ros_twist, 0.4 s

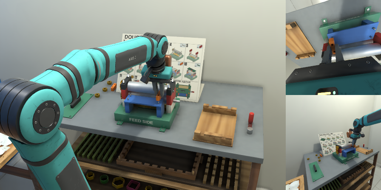R 471 -237 150, 20 -7 -98, 34 94 0, 13. Base. Camera -545 -185 737, 86 1 -50, -2 -100 -5

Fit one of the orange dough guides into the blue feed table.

twist: {linear: {x: -0.004, y: 0.001, z: -0.018}, angular: {x: 0.00, y: 0.00, z: 0.00}}
gripper: {position: 0.000}
cmd_vel: {linear: {x: 0.000, y: 0.000}, angular: {z: 0.000}}
